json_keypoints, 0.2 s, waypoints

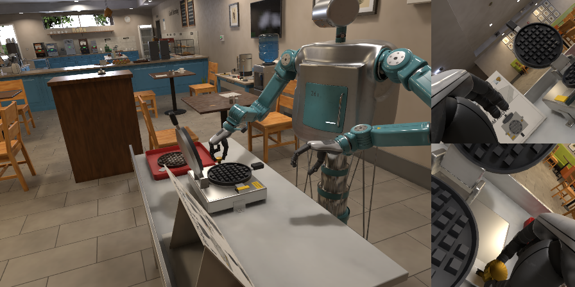R 471 -289 108, 0 1 -100, 91 -42 0, 13, tips 14 27 124, 16 66 125, 7 44 63. L 409 134 189, 50 -29 -82, -71 41 -57, 58, tips 15 -10 124, 21 -83 125, 4 -83 126. Base. Camera 1175 740 652, -52 -78 -35, -81 58 -6
{"right": {"points": [470.5, -290.3, 227.6, 456.0, -282.3, 107.7, 485.6, -296.0, 107.6], "thumb": [14.4, 27.2, 124.3], "index": [16.0, 65.8, 124.9], "middle": [6.6, 43.9, 63.0]}, "left": {"points": [349.2, 168.4, 286.9, 381.3, 149.7, 166.3, 436.1, 117.6, 210.9], "thumb": [15.4, -10.4, 124.0], "index": [21.0, -83.3, 125.5], "middle": [4.0, -82.8, 125.7]}, "base": [0.0, 0.0, 0.000]}

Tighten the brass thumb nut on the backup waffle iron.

{"right": {"points": [471.6, -289.8, 228.0, 468.6, -280.4, 108.0, 475.3, -299.3, 108.0], "thumb": [17.8, 44.5, 120.3], "index": [17.1, 53.1, 121.9], "middle": [6.6, 43.9, 62.9]}, "left": {"points": [350.2, 168.1, 287.2, 381.6, 149.5, 166.4, 436.7, 117.6, 210.6], "thumb": [15.4, -9.9, 124.0], "index": [22.0, -83.9, 125.5], "middle": [4.0, -83.5, 125.6]}, "base": [0.0, 0.5, 0.000]}
